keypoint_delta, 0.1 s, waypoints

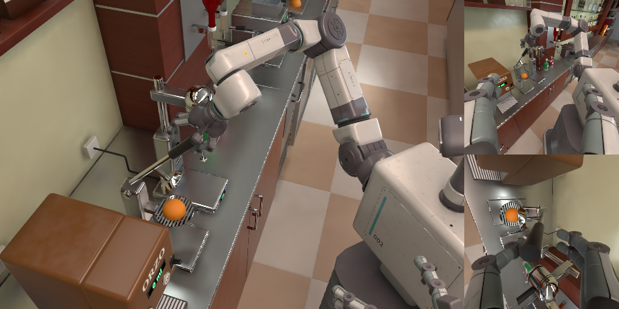R -115 734 755, -58 80 19, -75 -61 26, 49, tips 0 -34 146, 12 32 147, -12 32 147. L 229 573 290, -37 32 87, 92 0 39, 126, tips 0 75 145, 12 -74 147, -12 -74 147. Camera 2203, 0 72 69, 100 -1 0

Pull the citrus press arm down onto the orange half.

R544550486502499498507506496t500502499i500501500m500500500 L500500500499500501499500501
